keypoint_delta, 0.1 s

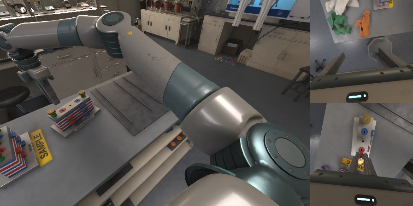R -440 396 447, 0 100 0, 86 0 -50, 18. L -500 191 -102, 1 100 0, 73 -1 69, 128. Base. Head -43 42. Camera 571, 0 68 74, 100 0 0

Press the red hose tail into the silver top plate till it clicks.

R503505505510500494492500505 L500500500 B500500500 E501500
